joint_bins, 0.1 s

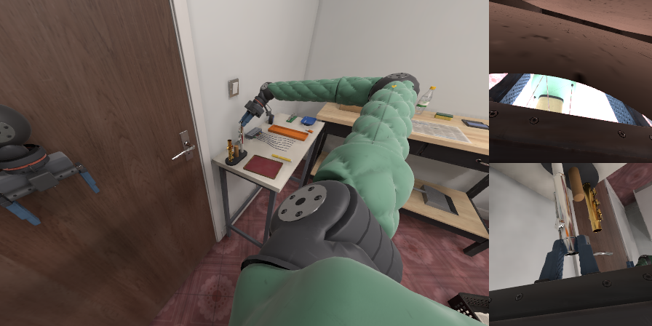R joints 43 105 -53 93 146 -68 98, 578 -765 196, 36 61 -70, -87 50 0, 21. L joints 76 21 -63 113 85 -115 88, 639 -53 221, 0 0 -100, 0 -100 0, 110. Torso joints 632. Camera 108 -79 555, 44 -66 -60, -83 -56 0

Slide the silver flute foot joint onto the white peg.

127 127 125 128 129 131 125 32 128 128 128 128 128 128 128 255 128
